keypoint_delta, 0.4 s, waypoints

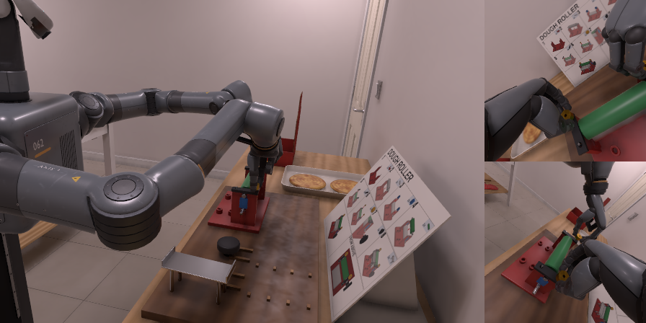R 57 349 823, -3 100 3, 18 -3 98, 17, tips 17 28 124, 25 62 124, 6 60 125, -14 43 56. L 94 344 990, 1 100 -2, -98 1 18, 18, tips 16 -28 124, 25 -61 125, 6 -63 125, -14 -43 56. Camera 509, 2 33 94, 100 -7 0

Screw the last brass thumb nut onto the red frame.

R499501501503500513498500486t502510498i500496499m500495498r500500500 L500505500514501499486501502t502488497i499507498m500505498r500500500
